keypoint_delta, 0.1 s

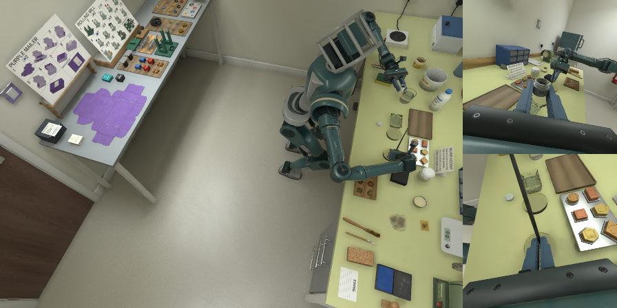R 760 1323 678, 25 70 67, 94 -1 -33, 5. L 827 1209 1004, 11 6 -99, -99 0 -11, 24. Base. Camera 2184, -7 88 47, 100 8 0

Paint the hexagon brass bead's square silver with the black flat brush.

R496501501504500498495500501 L500500500524500502476500497 B500500500
